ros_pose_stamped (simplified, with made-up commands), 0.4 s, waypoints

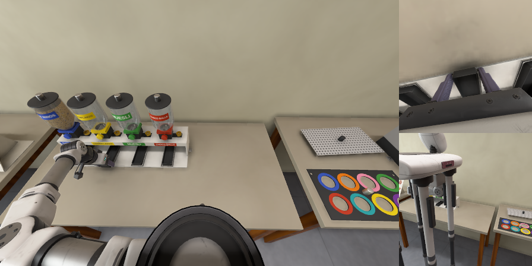R 644 496 27, 26 0 -96, 0 100 1, 59. Base. Head 1 49. Camera 248 1 731, 66 1 -75, 1 -100 0
pose: {position: {x: 0.6440, y: 0.4961, z: 0.0270}, orientation: {x: 0.002, y: 0.991, z: 0.002, w: 0.133}}
gripper: {position: 0.0592}
base: {forward: 0.0000, left: 0.0000, turn_left: 0.000}
head: {pan: 0.009, tilt: 0.848}

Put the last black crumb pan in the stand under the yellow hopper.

pose: {position: {x: 0.6452, y: 0.4960, z: 0.0320}, orientation: {x: 0.003, y: 0.991, z: 0.002, w: 0.132}}
gripper: {position: 0.0488}
